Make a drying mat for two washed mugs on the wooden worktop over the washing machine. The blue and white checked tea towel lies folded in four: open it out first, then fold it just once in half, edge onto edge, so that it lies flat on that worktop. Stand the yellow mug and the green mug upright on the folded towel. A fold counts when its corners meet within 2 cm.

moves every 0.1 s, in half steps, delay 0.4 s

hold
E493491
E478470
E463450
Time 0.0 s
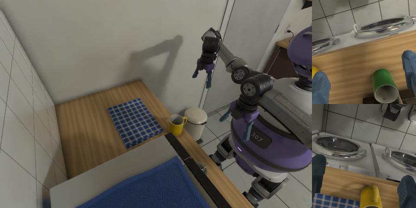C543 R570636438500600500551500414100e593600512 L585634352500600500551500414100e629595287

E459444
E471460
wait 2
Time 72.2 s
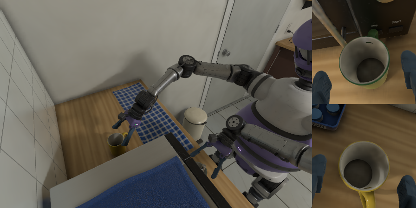C543 R462664362444574464447500585099e545615442 L553664326440567456441500581097e626599287

R495506495
hold
hold
R500500502500500500460 L500500500500500500460
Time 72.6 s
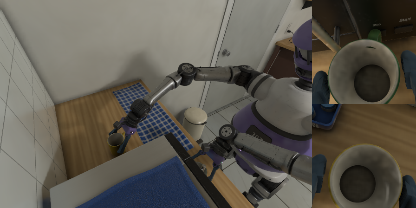C543 R457673359444575465447500585099e545621434 L548672322440567456441500581097e625605287

R500500502500500500460 L500500500500500500460
R500500500500500500460 L500500500500500500460
R500500500500500500465 L500500500500500500463
hold
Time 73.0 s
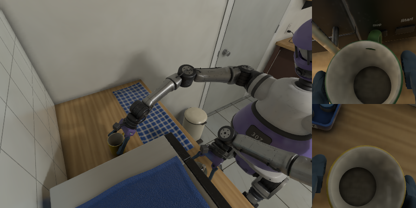C543 R456674358443574464447500585099e545622433 L547673322440567456441500581097e625605287

hold
hold
hold
R502488502 L500490502e501488504
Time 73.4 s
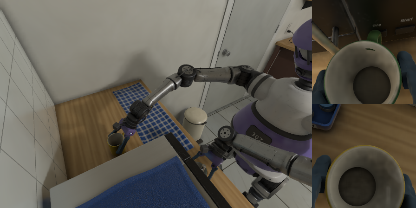C543 R456674358443574464447500585088e545622433 L547673322440567456441500581088e625605287

R502476509 L497476508
R508462524 L490462523
R517458540500502500500 L486456540
R523470561500506500500e503462572 L479462561
R528484578500508500500 L472474576500502502500
R530494589500508500500 L464484583500512502500
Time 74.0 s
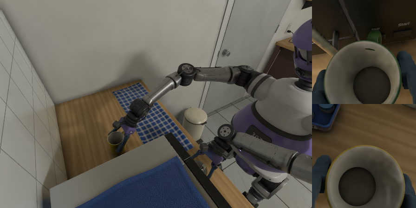C543 R456671360443575465447500585088e545621434 L546670323440567456441500581088e625603288

R532496591500510498500 L462490583500522500500
R532496589500510498500 L457494579500536500500e486508534
R532498589500510500500 L453500579500552502500e493506517
R532498589500510500500 L451504576500560502500
